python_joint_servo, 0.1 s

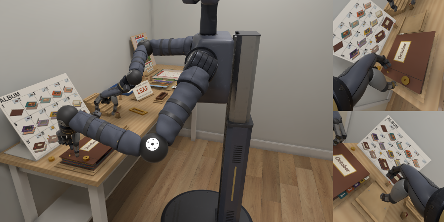R joints 87 16 -106 110 29 -79 100, 522 42 929, 24 3 -97, 96 15 24, 57, tips 15 11 124, 23 82 125, 6 83 125, -10 40 66, -21 39 60. L joints 28 44 -15 89 73 -79 -41, 550 319 877, -1 0 -100, -61 79 0, 48, tips 15 -15 124, 24 -78 125, 6 -78 125, -10 -42 63, -22 -40 58. Torso joints 701. Base. Camera 48 1151 1436, 14 -91 -40, -99 -15 -1
right.servo_j([1.510, 0.271, -1.855, 1.924, 0.498, -1.375, 1.746])
right.gripper.move(0.057)
right.move_thumb(0.015, 0.011, 0.124)
right.move_index(0.023, 0.082, 0.125)
right.move_middle(0.006, 0.083, 0.125)
right.move_ring(-0.010, 0.040, 0.066)
right.move_little(-0.021, 0.039, 0.060)
left.servo_j([0.492, 0.769, -0.266, 1.549, 1.268, -1.371, -0.713])
left.gripper.move(0.048)
left.move_thumb(0.015, -0.015, 0.124)
left.move_index(0.024, -0.078, 0.125)
left.move_middle(0.006, -0.078, 0.125)
left.move_ring(-0.010, -0.042, 0.063)
left.move_little(-0.022, -0.040, 0.058)
torso.move(0.701)
base.move(0.000, 0.000, 0.000)

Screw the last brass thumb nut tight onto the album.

right.gripper.move(0.056)
right.move_thumb(0.015, 0.012, 0.124)
right.move_index(0.023, 0.083, 0.125)
right.move_little(-0.021, 0.039, 0.059)
left.servo_j([0.507, 0.709, -0.267, 1.563, 1.067, -1.301, -0.441])
left.move_index(0.023, -0.078, 0.125)
left.move_ring(-0.010, -0.041, 0.064)
left.move_little(-0.021, -0.039, 0.059)
